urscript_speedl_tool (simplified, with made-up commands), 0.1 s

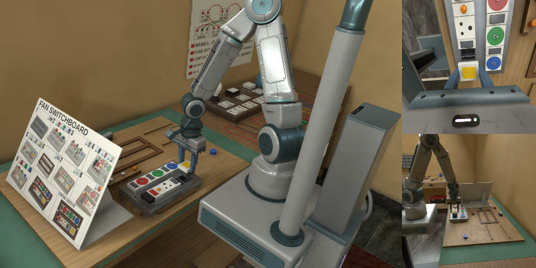R 19 653 955, 0 100 -1, -74 1 67, 44. Base. Camera 1578, 5 48 87, 99 -10 0

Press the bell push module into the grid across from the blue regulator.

speedl(in_tool([0.001, -0.002, 0.051, 0.00, 0.00, 0.00]), a=5)
rq_move(176)
set_base([0.000, 0.000, 0.00])
